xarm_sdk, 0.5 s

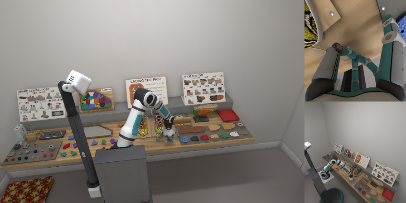R 405 -341 26, 5 -2 -100, -100 -8 -5, 4, tips 0 -9 132, 94 -31 143, 7 8 133, -7 8 132, -95 -31 142. Base. Camera -838 -131 1203, 85 -6 -53, -10 -99 -5
arm.set_servo_cartesian([404.8, -340.9, 26.5, -177.2, -1.3, -85.5])
arm.set_gripper_position(21)
arm.move_thumb(0.0, -8.6, 131.7)
arm.move_index(94.1, -30.6, 142.9)
arm.move_middle(6.5, 8.3, 132.6)
arm.move_ring(-6.6, 8.3, 132.2)
arm.move_little(-94.5, -30.6, 142.4)
base.move(0.0, 0.0, 0.0)

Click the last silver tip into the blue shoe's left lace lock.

arm.set_servo_cartesian([406.0, -336.0, 39.9, -177.7, -1.5, -83.9])
arm.set_gripper_position(0)
arm.move_thumb(0.0, -6.3, 130.2)
arm.move_index(88.6, -28.4, 144.7)
arm.move_middle(3.8, 6.5, 130.0)
arm.move_ring(-3.8, 5.8, 129.8)
arm.move_little(-89.5, -29.1, 145.2)
